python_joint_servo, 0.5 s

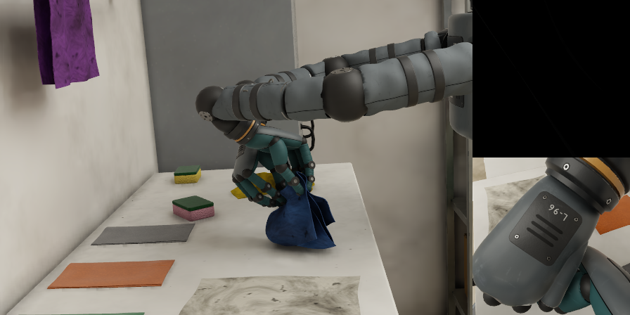R joints 81 15 -87 64 107 -70 7, 454 43 88, -57 7 -82, 59 72 -36, 0, tips 16 34 124, 21 49 125, 4 48 126, -13 47 122, -27 49 109. L joints 82 14 -83 48 121 -115 -91, 407 88 119, -31 18 -93, 74 66 -12, 0, tips 14 -39 124, 20 -53 124, 4 -50 127, -13 -46 121, -27 -49 109. Torso joints 774. Camera 380 1201 401, 13 -97 -19, -99 -11 -8
right.servo_j([1.419, 0.260, -1.516, 1.110, 1.870, -1.216, 0.124])
right.gripper.move(0.000)
right.move_thumb(0.016, 0.034, 0.124)
right.move_index(0.021, 0.049, 0.125)
right.move_middle(0.004, 0.048, 0.126)
right.move_ring(-0.013, 0.047, 0.122)
right.move_little(-0.027, 0.049, 0.109)
left.servo_j([1.425, 0.248, -1.452, 0.829, 2.117, -2.003, -1.590])
left.gripper.move(0.000)
left.move_thumb(0.014, -0.039, 0.124)
left.move_index(0.020, -0.053, 0.124)
left.move_middle(0.004, -0.050, 0.127)
left.move_ring(-0.013, -0.046, 0.121)
left.move_little(-0.027, -0.049, 0.109)
torso.move(0.774)

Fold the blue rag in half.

right.servo_j([1.353, 0.352, -1.506, 1.199, 1.903, -1.235, 0.100])
right.move_thumb(0.021, 0.077, 0.101)
right.move_index(0.018, 0.024, 0.112)
right.move_middle(0.006, 0.035, 0.119)
right.move_ring(-0.013, 0.048, 0.122)
left.servo_j([1.406, 0.220, -1.522, 0.905, 2.184, -1.939, -1.482])
left.move_thumb(0.021, -0.078, 0.100)
left.move_index(0.020, -0.035, 0.114)
left.move_middle(0.006, -0.035, 0.118)
left.move_ring(-0.013, -0.047, 0.121)
